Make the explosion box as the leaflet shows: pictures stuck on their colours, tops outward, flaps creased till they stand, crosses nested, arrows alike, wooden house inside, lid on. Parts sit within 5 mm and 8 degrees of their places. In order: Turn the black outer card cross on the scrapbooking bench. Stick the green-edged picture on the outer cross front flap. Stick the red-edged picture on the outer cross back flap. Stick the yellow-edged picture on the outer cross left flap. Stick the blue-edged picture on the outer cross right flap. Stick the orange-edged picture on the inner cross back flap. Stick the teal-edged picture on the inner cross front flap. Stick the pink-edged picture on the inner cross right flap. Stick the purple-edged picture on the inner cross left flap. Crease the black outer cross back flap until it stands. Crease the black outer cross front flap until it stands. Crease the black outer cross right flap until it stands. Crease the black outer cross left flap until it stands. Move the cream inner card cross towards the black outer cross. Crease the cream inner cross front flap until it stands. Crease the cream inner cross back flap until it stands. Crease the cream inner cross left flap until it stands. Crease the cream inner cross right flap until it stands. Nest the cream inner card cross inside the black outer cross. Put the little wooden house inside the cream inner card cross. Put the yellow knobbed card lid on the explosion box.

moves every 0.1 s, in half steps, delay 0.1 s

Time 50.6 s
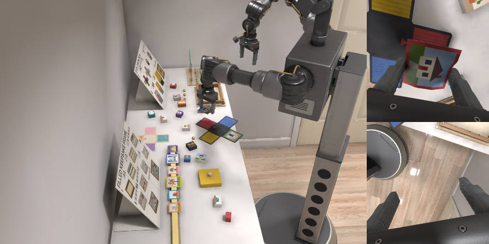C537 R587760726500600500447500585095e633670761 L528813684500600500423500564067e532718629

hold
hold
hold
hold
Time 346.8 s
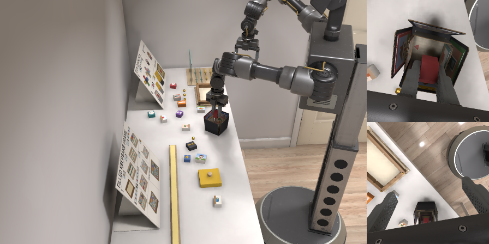C537 R584760724501600500591499460102e622670768 L540812670501600500581500441023e550706619

L500554500
L500556500501500502500e508552506
L500554500e509554501
L502550499e510548505
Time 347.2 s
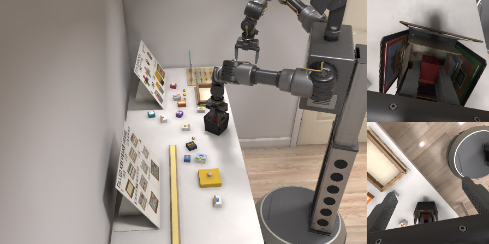C537 R584759725501600500591499460102e622670768 L540824670500600500581500441023e551717620

L500540500e511536507
L500524500
L500508500500500500510
L502500499500500500505
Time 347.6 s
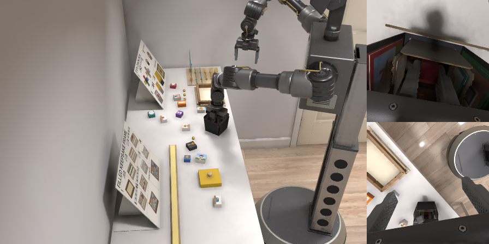C537 R584759724501600500591499460102e622670768 L540831670500600500581500441023e553725621

hold
hold
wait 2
L500498500
L500488500
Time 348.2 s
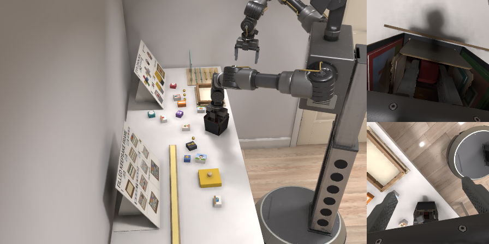C537 R584760724501600500591499460102e622670768 L540831670500600500581500441028e553725621

L500472500
L499452498
L499436498
L500420500
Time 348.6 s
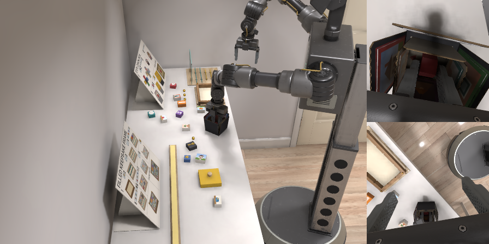C537 R584760725501600500591499460102e622670768 L540825670500600500581500441028e552720620

L500414500
L500418500
L502434499
L500460500
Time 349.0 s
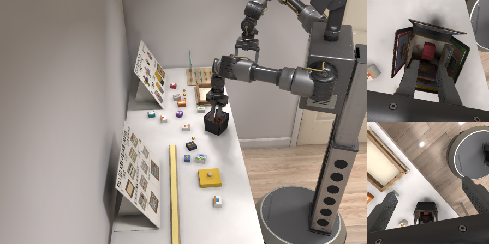C537 R584759724501600500591499460102e622670768 L540809670500600500581501441028e549708617

L500486500
hold
hold
L499502484500484500517
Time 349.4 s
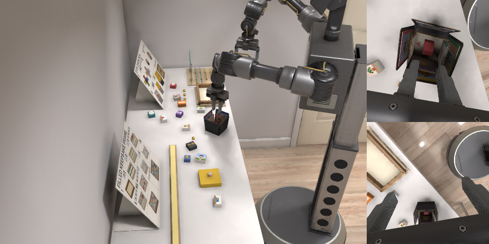C537 R584759724501600500591499460102e622670768 L540803670500600500581500441028e548704616

L496502468500464500500
L491502448500444500500
L490504436500428500500
L488506426500418500500
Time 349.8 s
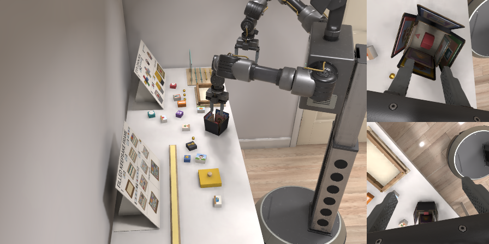C537 R584760725501600500591499460102e622670768 L540804664500600500592500461045e545705610

L486506420502410499500
L486504418502406499500
L487506416499406498500
L488506418499406498500
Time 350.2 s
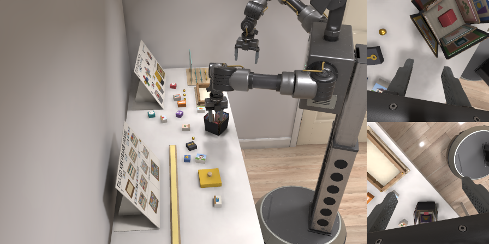C537 R584760724501600500591499460102e622670768 L537805648500600501597500523045e540710592

L486506418500408500500
L486504418500406500500e495512420
L488504418499406498500e498492423
L488506418499406498500e500490429
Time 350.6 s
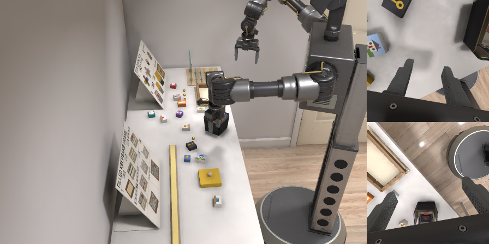C537 R584759724501600500591499460102e622670768 L534806631500600501562500579045e538713575

L487506416500406500500
L486504418500406500500
L487504416500406500500
L488506418499406498500
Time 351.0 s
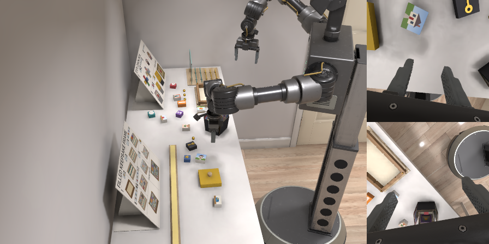C537 R584759725501600500591499460102e622670768 L532807616499600501507499600045e539713558

L488506418499406498500
L486504420500408500500e521504430
L488504418498406501500e524502431
L488506418500406500500e526502432
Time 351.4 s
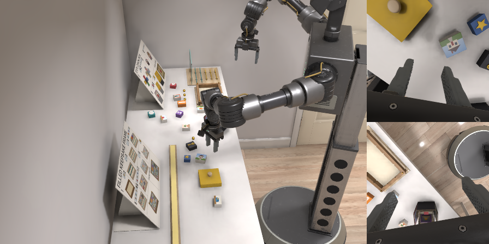C537 R584759724501600500591499460102e622670768 L529808596500600501436499577045e543716542

L486506420500410500500
L486504427500418500500
L490504436500428500500
L493504452500444500500
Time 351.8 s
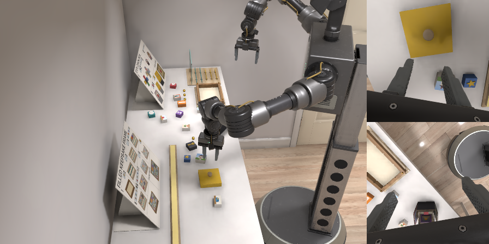C537 R584759724501600500591499460102e622670768 L526809580499600500403499523045e548716529

L495502466500462500500
L498500482499478498500
hold
hold
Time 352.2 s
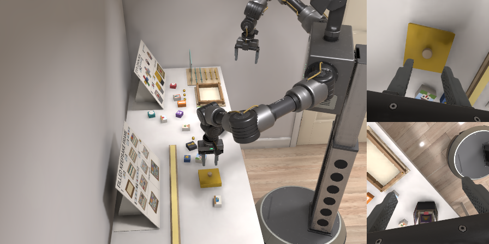C537 R584759724501600500591499460102e622670768 L525810572499600500400499493045e552717523

L500524500498502501500
L500548500
L503564501
L501566502
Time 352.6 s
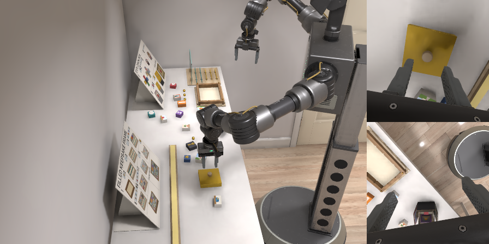C537 R584759724501600500591499460102e622670768 L525815572500600499400500492045e551720524

L500560500
L500548500
L500526500
hold
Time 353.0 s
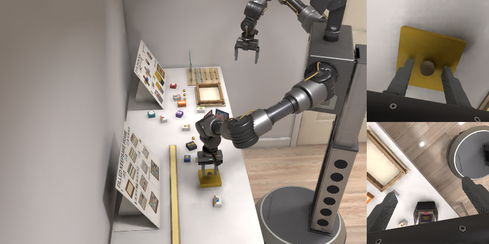C537 R584759724501600500591499460102e622670768 L525827572500600499400500492045e551727527

hold
L500498500500500500469
hold
hold
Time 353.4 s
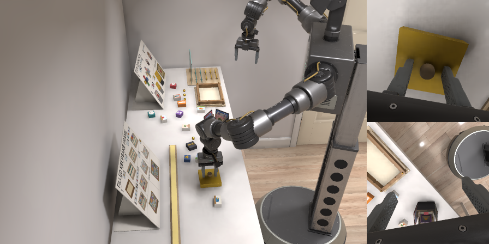C537 R584759724501600500591499460102e622670768 L525828572500600499400500492045e551728527

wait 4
L502500499500500500491
hold
hold
L500500500
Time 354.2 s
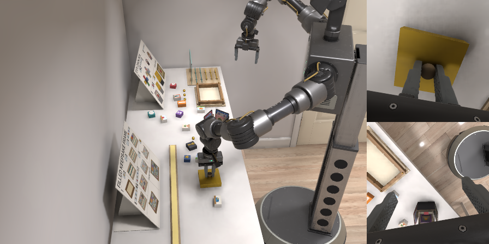C537 R584759724501600500591499460102e622670768 L525828572500600499400500492020e551728527

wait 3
L500476500e497480497
L501448502
L504414511500504500500
L513400525500506500500
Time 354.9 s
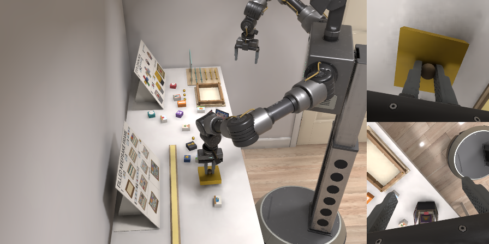C537 R584760724501600500591499460102e622670768 L525821572500600499400500492020e551724526

L525416563500516500500e476448531
L541446600499524498500e457446575
L549472623499530498500e450458605
L551484631499532498500
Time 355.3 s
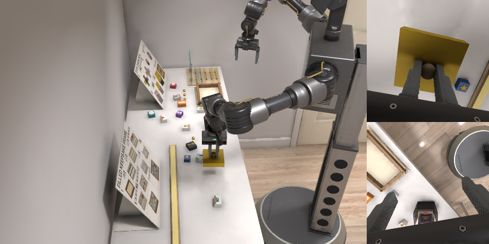C537 R584759724501600500591499460102e622670768 L531806587499600500400499505020e546713532

L553490630500532500500e464490621
L555490629500532500500e470480634
L555490629500532500500e480484637
L553490630500530500500e492494635
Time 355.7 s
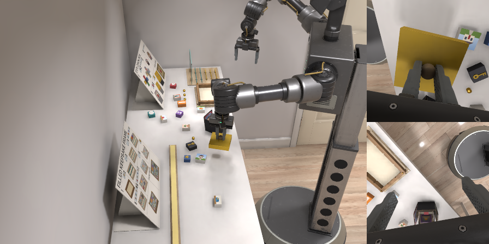C537 R584759724501600500591499460102e622670768 L542804614499600499404500528020e538709557

L554490632502530499500e501498632
L551490629502530499500e511496629
L549494617500530500500e519500622
L542490602500526500500e524498604
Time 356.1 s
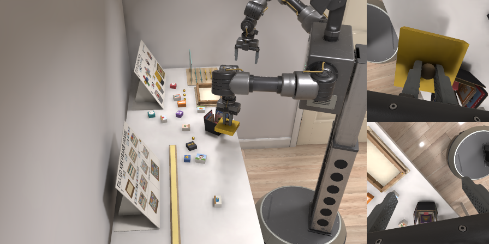C537 R584760725501600500591499460102e622670768 L553802641500600499413500549020e538708585

L532494578502520499500e519500578
L521496552502512499500e514500550
L511498526e508498525
hold
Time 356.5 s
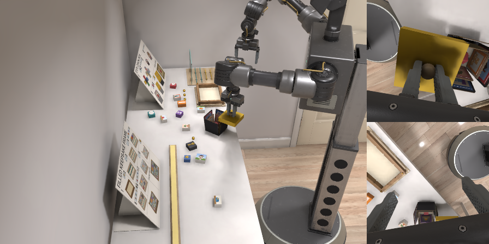C537 R584760725501600500591499460102e622670768 L559801656500600500419500559020e542708603

hold
hold
hold
L482500510501502496500
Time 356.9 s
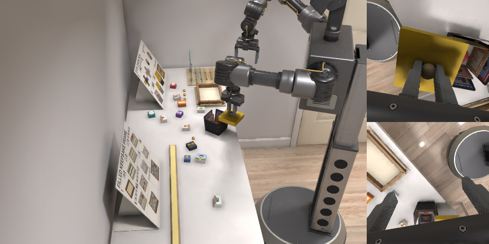C537 R584759724501600500591499460102e622670768 L559801656500600500419500559020e543708604

L461500521501500491500
L435502534502500487500
L417502542503500484500
L412502546503500482500
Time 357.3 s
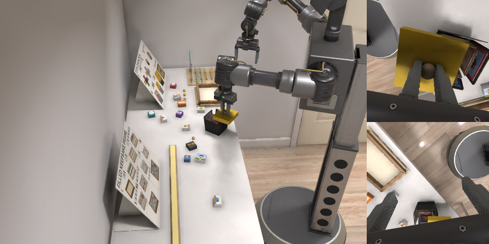C537 R584759724501600500591499460102e622670768 L549801661507600501420505560020e543708605

L419504543503498484500
L446516528501498491500
L475524513501500497500
L494520502
